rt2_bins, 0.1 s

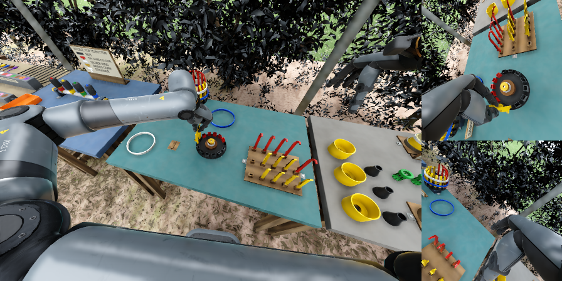R 511 -327 380, 0 0 -100, 100 0 0, 96, tips 17 -13 122, 29 106 123, 6 107 125, -18 107 121. L 518 107 177, -1 35 -94, -54 79 30, 0, tips 17 -37 123, 24 -53 125, 6 -44 64, -14 -43 56. Base. Camera 124 8 618, 61 7 -79, 11 -99 0

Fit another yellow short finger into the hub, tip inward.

0 128 128 128 128 128 128 0 128 128 128 128 128 128 128 128 128 128 128 128 128 128 129 128 128 128 255 128 128 128 128 126 128 128 128 128 128 128 128 128 128 128
